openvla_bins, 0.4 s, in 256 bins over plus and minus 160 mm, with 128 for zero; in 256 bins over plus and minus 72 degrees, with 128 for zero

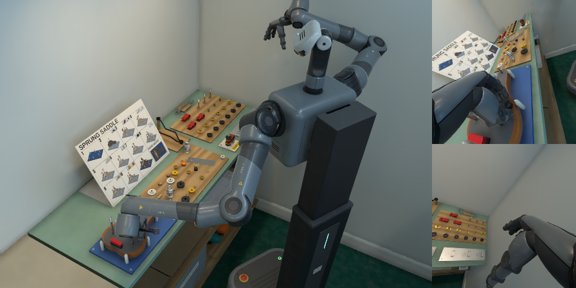R 273 -468 1892, -3 79 62, -54 -53 65, 96, tips 17 -13 122, 29 106 123, 6 107 125, -18 107 121. L -275 334 1523, -2 74 67, 6 67 -74, 25, tips 17 -26 123, 25 -68 125, 6 -67 124, -13 -40 66. Base. Camera 1287, 3 -79 -62

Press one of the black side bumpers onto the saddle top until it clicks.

128 128 128 128 128 128 255 128 128 128 128 128 128 128 128 128 128 128 128 129 128 130 124 128 128 66 128 128 128 128 128 128 128 128 128 128 128 128 128 128 128
